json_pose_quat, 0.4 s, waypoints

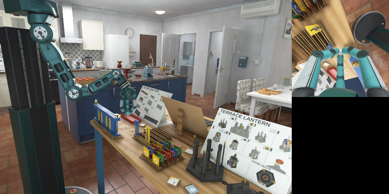R 434 253 221, 0 0 -100, -99 -14 0, 9, tips 0 -12 152, 12 7 152, -11 6 152. Base. Camera 1009 -607 589, -45 86 -25, 88 47 2
{"arm": {"position": [0.434, 0.253, 0.221], "rotation": [0.002, -0.755, 0.656, 0.000], "gripper": 0.009, "thumb": [0.000, -0.012, 0.152], "index": [0.012, 0.007, 0.152], "middle": [-0.011, 0.006, 0.152]}, "base": [0.000, 0.000, 0.000]}

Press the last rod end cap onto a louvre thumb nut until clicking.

{"arm": {"position": [0.363, 0.273, 0.220], "rotation": [0.000, -0.774, 0.633, -0.002], "gripper": 0.000, "thumb": [0.000, -0.004, 0.148], "index": [0.002, 0.001, 0.146], "middle": [-0.001, 0.001, 0.146]}}
